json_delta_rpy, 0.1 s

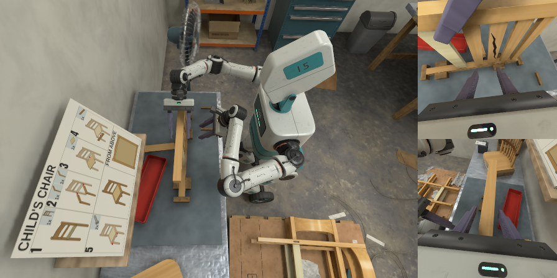R 533 98 1041, 3 72 -70, 100 -5 0, 64. L 429 30 956, 57 -15 -81, -10 -99 11, 54. Base. Camera 464 578 1897, -6 -47 -88, -100 6 4

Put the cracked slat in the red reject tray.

{"right": {"rotation": {"roll": 0.0, "pitch": 0.2, "yaw": 0.0}, "grip": 0.19}}
